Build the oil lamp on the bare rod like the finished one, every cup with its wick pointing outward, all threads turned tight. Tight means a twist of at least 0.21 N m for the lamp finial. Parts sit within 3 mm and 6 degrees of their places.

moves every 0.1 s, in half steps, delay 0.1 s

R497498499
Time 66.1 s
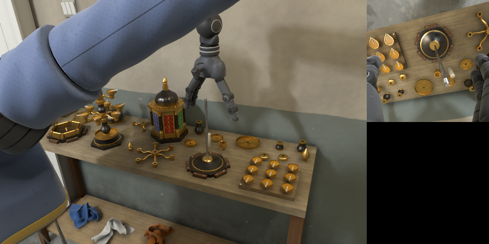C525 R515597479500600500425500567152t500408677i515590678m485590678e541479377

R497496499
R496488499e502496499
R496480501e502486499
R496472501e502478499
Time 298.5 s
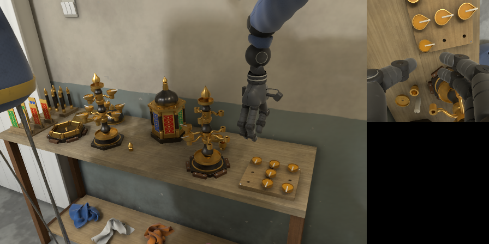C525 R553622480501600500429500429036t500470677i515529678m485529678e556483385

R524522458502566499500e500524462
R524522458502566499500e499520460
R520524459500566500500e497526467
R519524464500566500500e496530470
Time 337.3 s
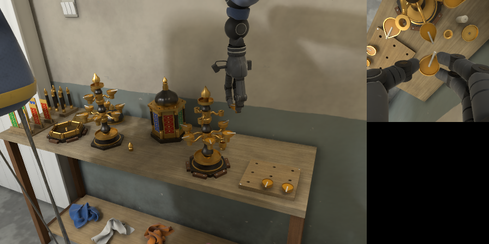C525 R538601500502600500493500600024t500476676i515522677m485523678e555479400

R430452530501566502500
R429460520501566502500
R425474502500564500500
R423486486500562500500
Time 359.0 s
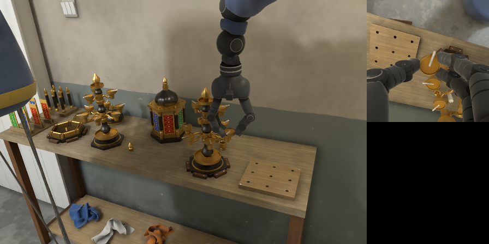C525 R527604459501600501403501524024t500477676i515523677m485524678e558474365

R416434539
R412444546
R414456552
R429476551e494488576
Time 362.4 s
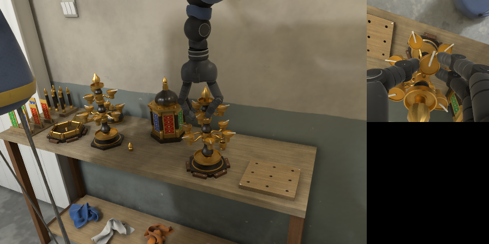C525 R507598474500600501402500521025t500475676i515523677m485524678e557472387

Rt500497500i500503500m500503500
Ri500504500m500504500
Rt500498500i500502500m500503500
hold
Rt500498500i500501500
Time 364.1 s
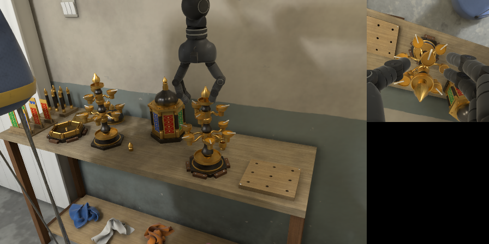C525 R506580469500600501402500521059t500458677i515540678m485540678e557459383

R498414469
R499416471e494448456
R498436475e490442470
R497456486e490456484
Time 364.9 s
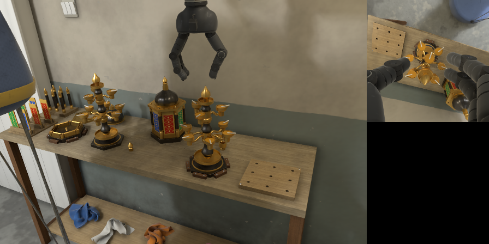C525 R506560462500600501402500521060t500458677i515541678m485540678e555441372

hold
hold
R494498500
hold
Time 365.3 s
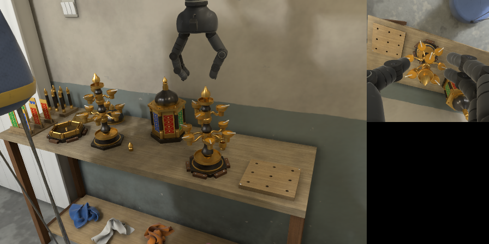C525 R506560461500600501402500522060t500458677i515541678m485540678e555441372

hold
hold
hold
hold
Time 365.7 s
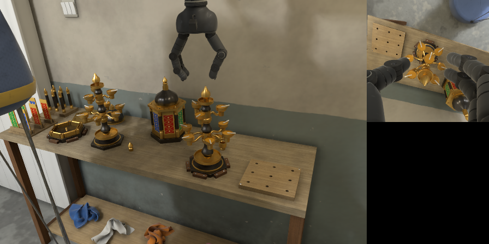C525 R506560462500600500402500521060t500458677i515541678m485540678e555441372

R496496501
hold
hold
hold
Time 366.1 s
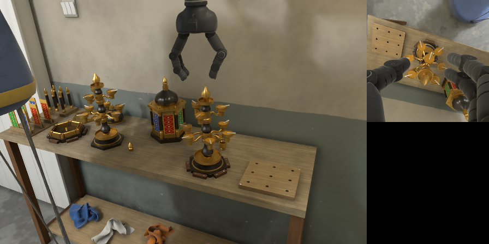C525 R506560462500600500402500521060t500458677i515541678m485540678e555441372

done
